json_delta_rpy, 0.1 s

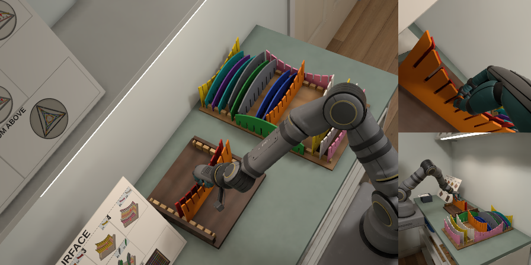R 551 115 104, 16 -5 -99, 99 -6 16, 0, tips 13 32 105, 19 43 105, 4 45 105. Base. Camera 10 623 1453, 40 -40 -83, -83 -55 -14

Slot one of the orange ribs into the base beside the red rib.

{"arm": {"position": {"x": -0.4, "y": -0.1, "z": -1.8}}}
